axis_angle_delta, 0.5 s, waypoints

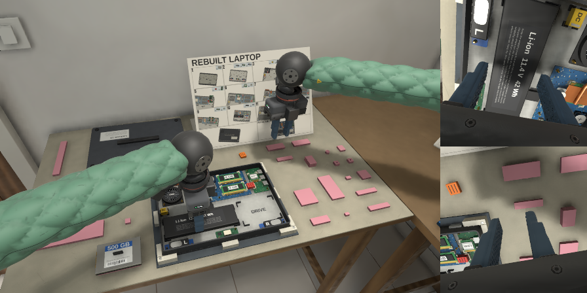R 878 -97 105, 0 1 -100, 8 -100 -1, 31. L 688 203 55, 0 0 -100, 100 0 0, 62. Camera 286 254 635, 72 -20 -66, -26 -97 1

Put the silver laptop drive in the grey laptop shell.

right position: 0.0 0.1 0.1
left position: -1.5 9.7 2.0; rotation: 0.01 -0.27 -0.96 0.5; gripper: 2.2
